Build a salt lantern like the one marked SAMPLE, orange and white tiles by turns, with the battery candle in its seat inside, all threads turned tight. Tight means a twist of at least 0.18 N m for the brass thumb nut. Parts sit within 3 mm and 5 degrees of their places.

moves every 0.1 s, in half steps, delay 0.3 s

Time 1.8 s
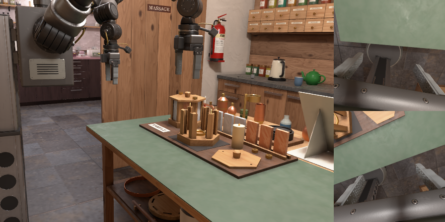C513 R517528501500600500542500409110e473440459 L440547586500600500542500409110e433445638

hold
B500500498
B500500492
B500500484
B500500475
R498500496 B500500467
B500500459
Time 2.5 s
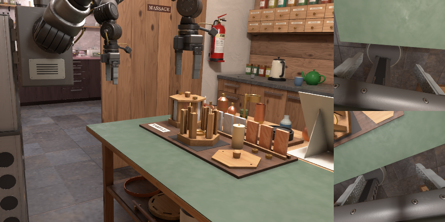C513 R516528499500600500540500409110e472440459 L440547585500600500541500409110e434445638

B500500452
R499500497 B500500446
B500500439
L499500497 B500500433
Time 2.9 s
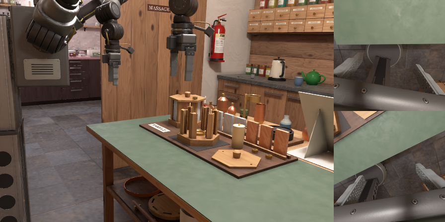C513 R510528484500600500531500405110e463440449 L443547577500600500531500405110e441445632

B500500428
B500500424
B500500420
B500500418
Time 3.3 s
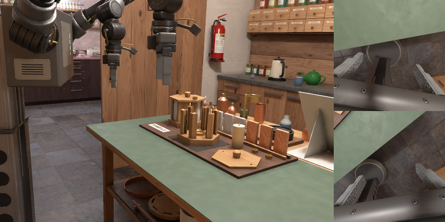C513 R495528460500600500513500401110e444440434 L446547563500600500514500401110e453445618

R497498501 B500500415
B500500413
B500500412
B500500413
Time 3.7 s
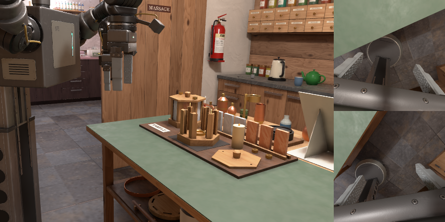C513 R470528432500600500490500400110e415440420 L446547544500600500491500400110e466445597

B500500415
B500500416
B500500418
B500500421
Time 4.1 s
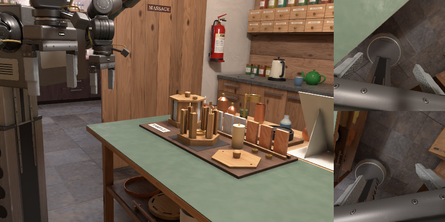C513 R436528410500600500466500406110e380440412 L442547525500600500466500406110e473445571

B500500425
B500500430
R502500501 B500500437
B500500443
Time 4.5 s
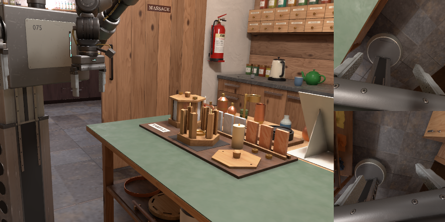C513 R401528399500600500445500417110e347440413 L433547508500600500445500417110e474445545

B500500449
B500500457
B500500463
R502500501 B500500471
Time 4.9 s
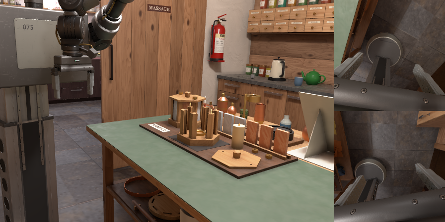C513 R373528395500600500431500428110e321440420 L424547497500600500431500428110e471445525

R503498502 B500500479
L503500502 B500500488
R506498502 B502500496
R504500500 B510500500
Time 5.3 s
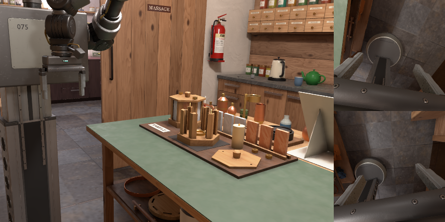C513 R357528395500600500424500435110e306440426 L418547492500600500424500435110e467445514

B523500501
B537500500
B550500500
B558500500
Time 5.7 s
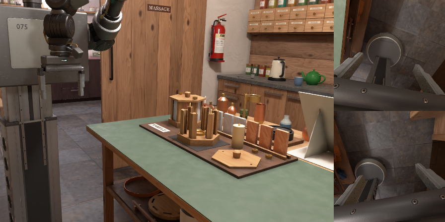C513 R357527394500600500423500436110e305440426 L418547490500600500423500436110e467445511

B562500500
B561500500
B556500500
B549500500
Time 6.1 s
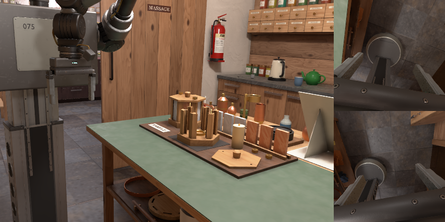C513 R371528377500600500423500436110e317440411 L433547473500600500423500436110e479445496

B538500500
L498498503 B523500500
B510500501
B501500504
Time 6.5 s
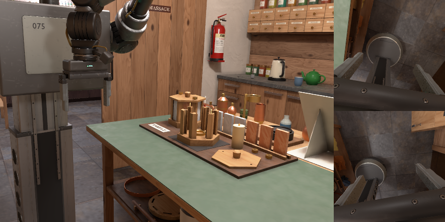C513 R385528360500600500423500436110e332440393 L447548456500600500423500436110e495445478

B499500509
B499500516
B500500522
B500500528
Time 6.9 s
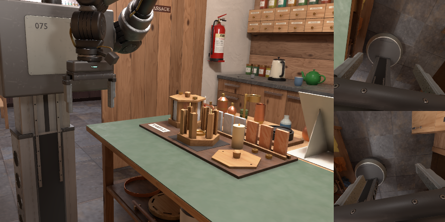C513 R388528357500600500423500436110e336440388 L450547453500600500423500436110e499445474

B500500534
R501498503 B500500540
L498498506 B500500545
B500500550
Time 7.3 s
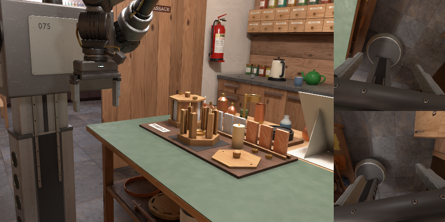C513 R399528356500600500428500431110e344440385 L454547457500600500428500431110e501445480

B500500555
R504500500 B500500560
L502500501 B500500564
B500500568
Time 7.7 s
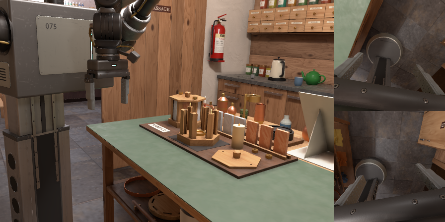C513 R420528358500600500438500422110e361440379 L461547465500600500438500422110e504445493

B500500573
B500500577
L502500501 B500500579
B500500582
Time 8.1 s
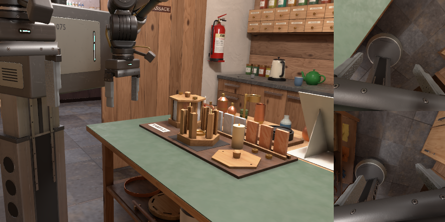C513 R446528363500600500451500413110e386440374 L468547475500600500451500413110e507445512

B500500583
B500500586
B500500587
B500500589
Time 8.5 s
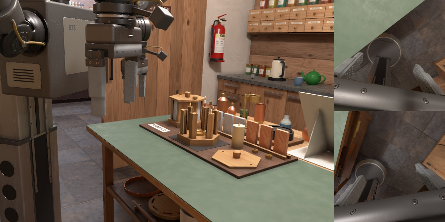C513 R483528380500600500475500403110e418440375 L476547495500600500476500403110e505445537

R502500501 B500500590
B500500590
B500500590
B500500589
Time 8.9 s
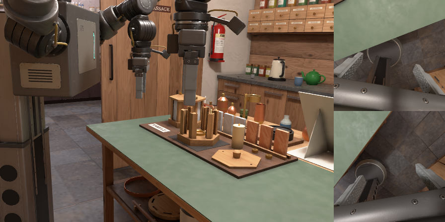C513 R514528406500600500501500400110e453440384 L479547515500600500501500400110e496445563

R497498501 B500500588
B500500586
B500500586
B500500583
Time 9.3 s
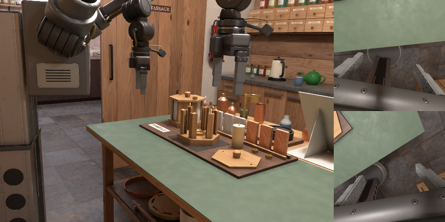C513 R539528439500600500526500403110e485440403 L476547535500600500526500404110e480445586

B500500581
B500500577
B500500574
B500500570
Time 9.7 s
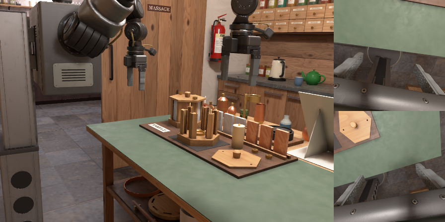C513 R552528471500600500546500411110e510440427 L470547551500600500547500412110e460445603

R499500497 B500500566
B500500561
B500500557
B500500551
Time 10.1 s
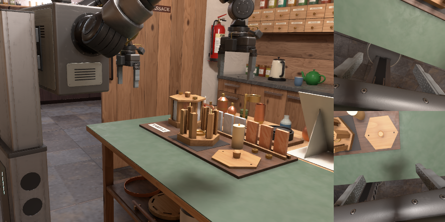C513 R557528505500600500564500424110e526440453 L460547566500600500565500424110e440445614

B500500547
R499500497 B500500542
B500500537
L501500498 B500500530
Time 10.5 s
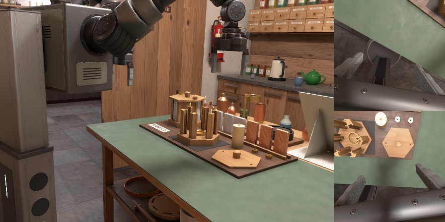C513 R557528534500600500577500437110e535440475 L450547576500600500578500437110e422445620

B500500523
B500500518
R500498496 B500500512
B500500506
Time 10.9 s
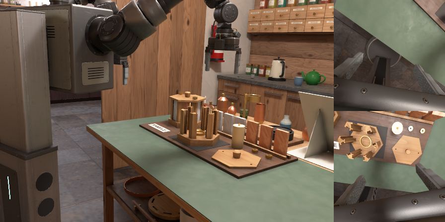C513 R554528550500600500583500445110e538440490 L444547581500600500584500445110e411445622

hold
hold
hold
hold
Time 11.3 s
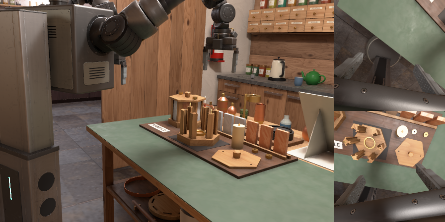C513 R553528554500600500585500447110e539440495 L442547582500600500585500448110e407445622

R502498497
R506496490500502500500
R512494481501504498500
R517494473503506499500e497498472
R522494465503506499500e495498464
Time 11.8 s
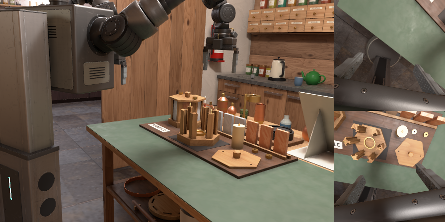C513 R553528554500600500585500447110e539440495 L442547582500600500585500448110e407445622

R526494459503506499500e496500457
R527494453506508499500e496504450
R529494447506508499500e496506443
R527498442504508500500e495510440
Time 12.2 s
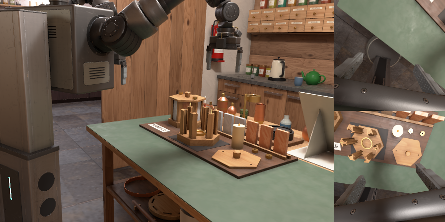C513 R556527550500600501583500445110e539440490 L442547582500600500585500448110e407445622

R526502436506510502500e496514436
R524508432508510503500e494518430
R521514430510510504500e494524427
R516522430508508505500e494532427
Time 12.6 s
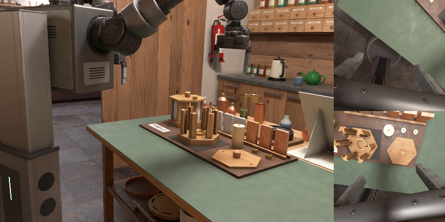C513 R562526539501600505580502441110e538441479 L442547582500600500585500448110e407445622

R511528434509508508500e494540430
R505536437511506509500e496548431
R498544444510504511500
R491554451511500512500
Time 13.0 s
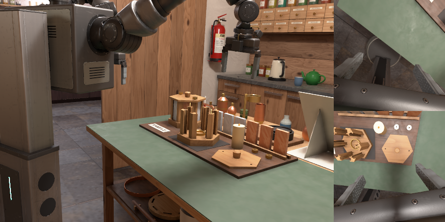C513 R566529526498599511576508436110e537446464 L442547582500600500585500448110e407445622

R484560462513498513500
R477566473515496514500e504576448
R471570486514492516500e510582461
R465572499514488516500e513582473
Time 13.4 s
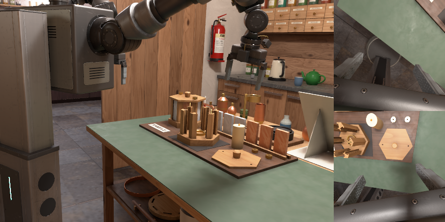C513 R567535515492598517573517434110e537456451 L442547582500600500585500448110e407445622

R460572515514484516500e517586485
R455570526515480514500e519584493
R450566537515478514500e522580507
R448562545515474514500e525576516
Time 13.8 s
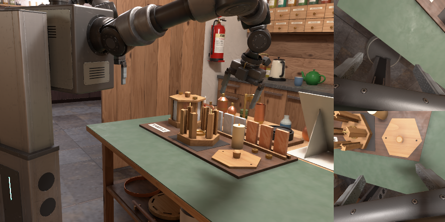C513 R561550511480594527574533441110e538472443 L442547582500600500585500448110e407445622

R446554551514472511500e526570526
R448546557514468509500e530564538
R446540558511466505500e529554547
R450532561510464504500e531546555
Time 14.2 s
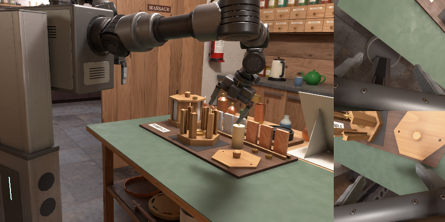C513 R552564517466588533577546456110e542488443 L442547582500600500585500448110e407445622

R451526559509464501500e531532560 Le501500498
R456518555507462500500e530520564
R463512550508462495500e528508565
R472508544505462492500e525498568 Le500498500
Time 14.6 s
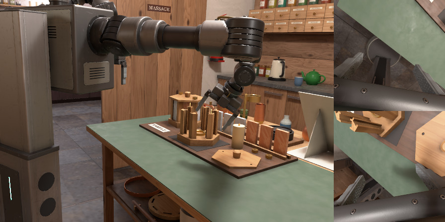C513 R542572528455584531583552478110e548499452 L442547582500600500585500448110e407445622

R484506537503464488500e521488563
R500502531502466485500e516480560
R511498524503466481500e516472553
R527494517501470477500e513470546
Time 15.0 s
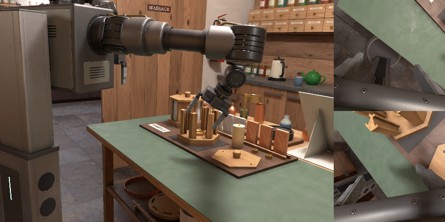C513 R534575538450584522586551502110e554501464 L442547582500600500585500448110e407444622

R539492513501472472500e507462542
R548488509499474471500e506462535
R553486505498474470500e505460534
R557482500498476470500e501460529
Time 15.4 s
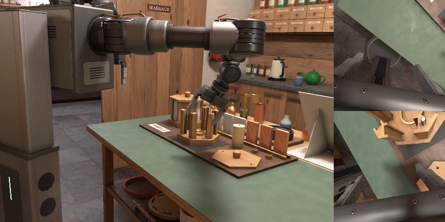C513 R536575543457589513589539523110e557496475 L442547582500600500585500448110e407445622

R558480499498478470500e500460519
R557478496498482473500e498468515
R553476495496484476500e498468515
R548476495495486478500e497468512
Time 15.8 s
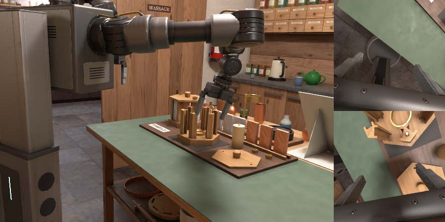C513 R546572544473596507590522539110e557489482 L442547582500600500585500448110e407444622

R542478493496488481500e496472510
R536480495496490483500e497476505
R528484497497492486500e497478505
R521488497498494489500
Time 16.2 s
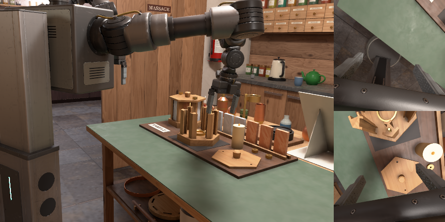C513 R557568544489599503587508549110e557482484 L442547582500600500585500448110e407445622

R514492497497496493500
hold
R503498499
hold
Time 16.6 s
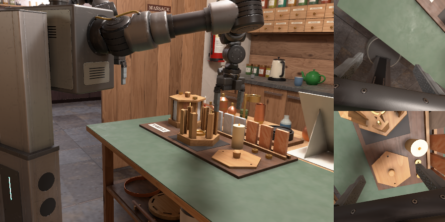C513 R562565543498600501585501553110e556478485 L442547582500600500585500448110e407445622

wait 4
R497500501
hold
hold
hold
R511504512501500498460
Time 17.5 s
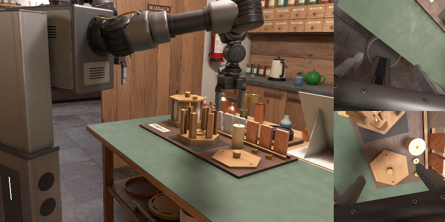C513 R564564543500600500584500554110e556478486 L442547582500600500585500448110e407445622

R525510528503500499460
R548524552502500501460
R563538568500500500474
R567554573
R558560562
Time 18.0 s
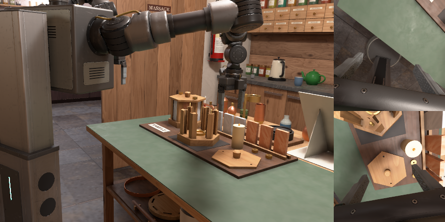C513 R567565546500600501584500554087e556478488 L442547582500600500585500448110e407445622

R536552540e502538553
R516538515e503536521
R503520502
hold
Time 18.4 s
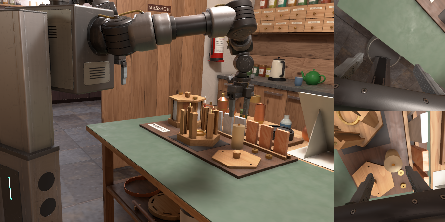C513 R578576559500600500584500554068e557481505 L442547582500600500585500448110e407445622

hold
hold
R499520502
R498540499
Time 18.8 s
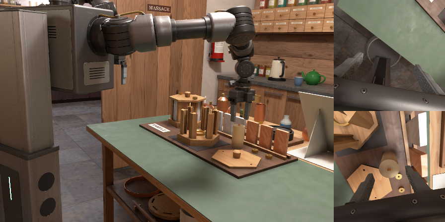C513 R580580560500600500584500554068e557486508 L442547582500600500585500447110e407445622

R499560497
R501564498
R501556498
R500540500500500500460
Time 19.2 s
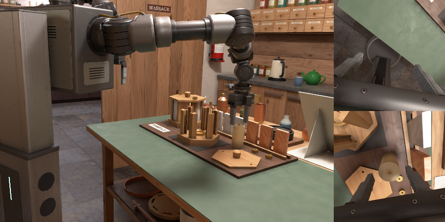C513 R579584560500600500584500554068e557488509 L442547582500600500585500448110e407445622

R497522501500500500460
R498512499500500500460
R500504500
R500500500500500500460
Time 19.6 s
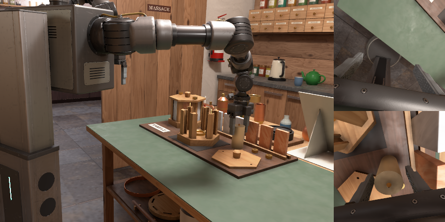C513 R580594560500600500584500554068e558494511 L442547582500600500585500448110e407445622

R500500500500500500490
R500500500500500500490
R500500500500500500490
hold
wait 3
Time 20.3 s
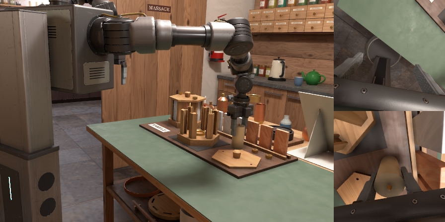C513 R579595560500600500584500554049e558495511 L442547582500600500585500448110e407445622

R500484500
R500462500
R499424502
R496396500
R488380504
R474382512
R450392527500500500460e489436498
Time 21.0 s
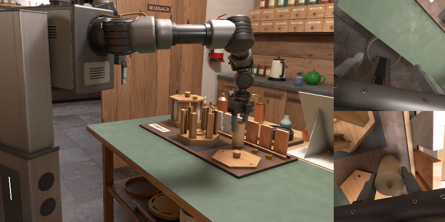C513 R580589560500600500584500554050e558492509 L442547582500600500585500448110e407445622

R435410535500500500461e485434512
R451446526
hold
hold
